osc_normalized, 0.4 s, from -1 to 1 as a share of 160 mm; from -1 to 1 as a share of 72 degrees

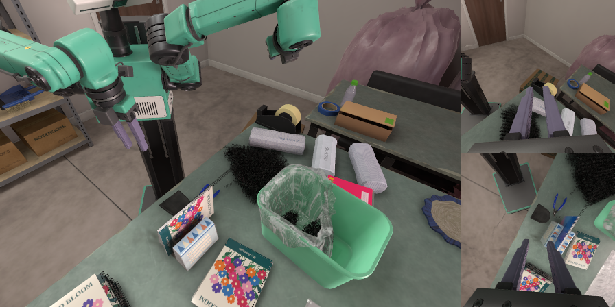R 378 74 334, -9 9 -99, 38 92 5, 34. L 218 455 486, -85 15 -51, 0 96 29, 18. Camera 832 251 708, -73 10 -68, 12 99 1

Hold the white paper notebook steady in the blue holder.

[0.346, 0.098, -0.265, 0.024, 0.037, -0.151, 0.15, -0.058, -0.376, 0.338, 0.078, 0.359, 0.188, 0.55]
